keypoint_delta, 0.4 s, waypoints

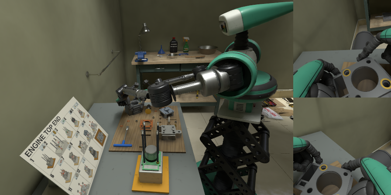R -85 582 1076, -47 84 -29, -52 1 85, 96, tips 16 -8 124, 24 105 124, 6 104 126, -10 41 66, -21 39 60. L -152 583 1037, 24 96 14, 52 -1 -86, 55, tips 15 1 125, 15 -94 125, 6 -44 74, -10 -40 66, -22 -39 60. Base. Camera 646, -2 44 90, 100 4 0

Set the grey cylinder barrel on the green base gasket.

R500500500489500517510500483t500528501i499489503m500486500r500500498l500500498 L500500500494500510506500490t500493500i500510500m500500500r500500500l500500500
